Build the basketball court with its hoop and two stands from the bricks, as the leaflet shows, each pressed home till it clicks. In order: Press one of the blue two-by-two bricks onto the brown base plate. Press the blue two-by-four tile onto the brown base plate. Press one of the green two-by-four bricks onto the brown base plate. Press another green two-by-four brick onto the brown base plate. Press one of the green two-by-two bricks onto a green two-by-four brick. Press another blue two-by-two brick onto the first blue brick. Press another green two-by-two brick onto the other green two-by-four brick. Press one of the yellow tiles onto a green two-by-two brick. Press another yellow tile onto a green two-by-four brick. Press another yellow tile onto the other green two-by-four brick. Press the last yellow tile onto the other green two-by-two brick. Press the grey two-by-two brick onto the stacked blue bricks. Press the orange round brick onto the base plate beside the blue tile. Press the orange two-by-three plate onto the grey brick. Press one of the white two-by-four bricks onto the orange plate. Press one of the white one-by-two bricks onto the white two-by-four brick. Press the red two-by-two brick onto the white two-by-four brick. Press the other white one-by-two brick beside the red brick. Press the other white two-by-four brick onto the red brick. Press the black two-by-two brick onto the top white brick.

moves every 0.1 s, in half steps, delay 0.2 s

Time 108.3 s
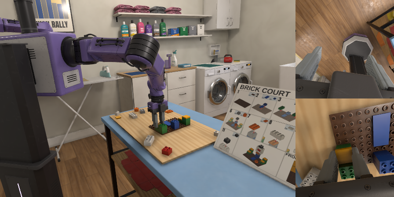C515 R507599477500600500584500554031e495502406 L332515582500600500597500475094e275457521

R500512498
R500516498
R500522498
R500526498
R502532498
R502534498
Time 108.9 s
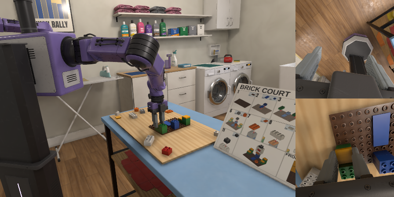C515 R507599477501600500584499554031e495502406 L332515582500600500597500475094e275457521

R502522498
R502504498
R502500498
R502500498500500500500
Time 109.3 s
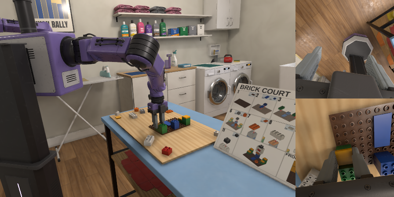C515 R507600477500600500584500554031e495503406 L332516582500600500597500475094e275457521

hold
hold
hold
R500500500
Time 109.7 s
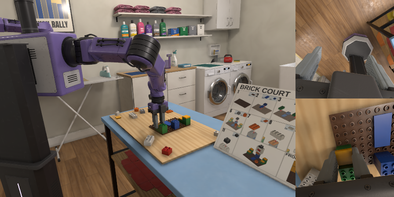C515 R507600477500600500584500554031e495502406 L332515582500600500597500475094e275457521

R500500500500500500511
hold
hold
hold
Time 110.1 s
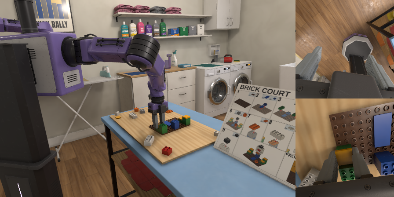C515 R507600477500600500584500554042e495502406 L332515582500600500597500475094e275457521

R500496500
R500490500
R500486500
R500484500
R500486500
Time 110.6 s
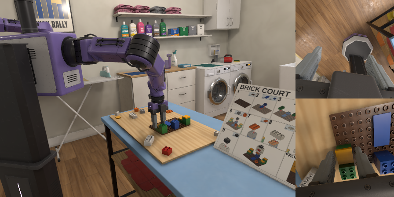C515 R507599477500600500584500554042e494502405 L332515582500600500597500475094e275457521

hold
R500498500500500500472
hold
R500506500
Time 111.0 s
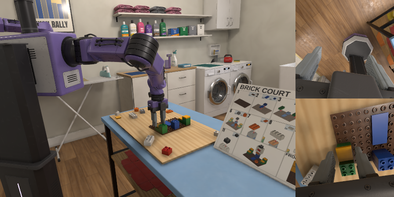C515 R507597477500600500584500554031e494502404 L332515582500600500597500475094e275457521

R500514500
R500520500
R500524500
R500530500
